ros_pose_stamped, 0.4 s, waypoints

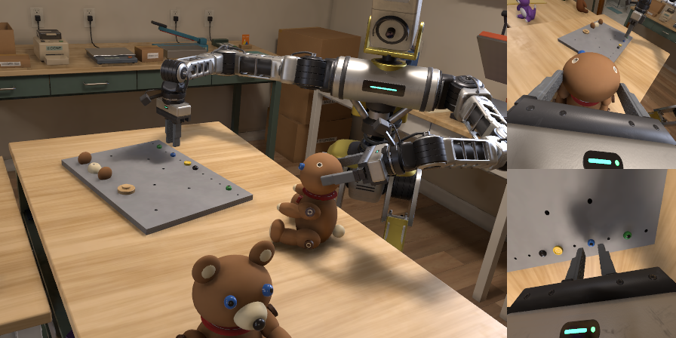R 276 -570 65, 0 0 -100, -53 -85 0, 25. L 537 -70 172, -9 -90 -42, -100 9 0, 100. Base. Camera 1607 17 625, -89 -22 -40, -28 96 8
right_pose: {position: {x: 0.2760, y: -0.5699, z: 0.0647}, orientation: {x: -0.961, y: 0.277, z: 0.003, w: 0.002}}
right_gripper: {position: 0.0247}
left_pose: {position: {x: 0.5367, y: -0.0697, z: 0.1722}, orientation: {x: 0.567, y: -0.623, z: 0.363, w: 0.399}}
left_gripper: {position: 0.0996}
base: {forward: 0.0000, left: 0.0000, turn_left: 0.000}

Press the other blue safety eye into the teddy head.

right_pose: {position: {x: 0.2769, y: -0.5692, z: 0.0425}, orientation: {x: -0.961, y: 0.277, z: 0.001, w: -0.002}}
left_pose: {position: {x: 0.5365, y: -0.0700, z: 0.1714}, orientation: {x: 0.567, y: -0.624, z: 0.362, w: 0.399}}
left_gripper: {position: 0.0897}
